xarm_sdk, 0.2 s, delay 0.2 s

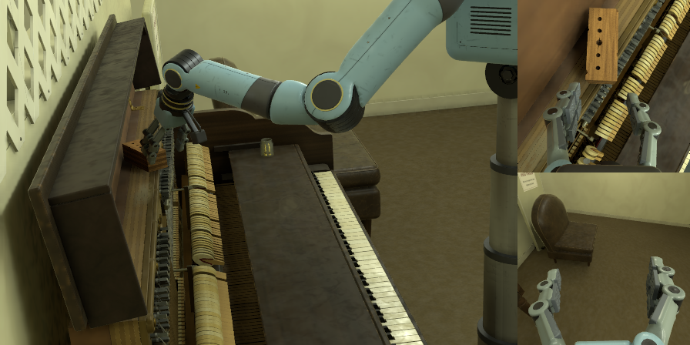R 366 -584 330, 68 -67 -29, -66 -73 15, 104. L 591 474 267, 52 -14 -84, -26 -97 0, 62. Camera -676 1627 815, 62 -71 -34, -77 -63 -7
right.set_servo_cartesian([365.6, -583.6, 329.8, 152.8, -71.0, -16.2])
right.set_gripper_position(850)
left.set_servo_cartesian([590.8, 474.3, 266.6, 179.9, -32.8, -14.8])
left.set_gripper_position(507)

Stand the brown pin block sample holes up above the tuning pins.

right.set_servo_cartesian([365.7, -583.9, 329.6, 152.8, -70.9, -16.3])
left.set_servo_cartesian([532.5, 456.0, 292.5, 179.4, -32.8, -14.8])
left.set_gripper_position(673)
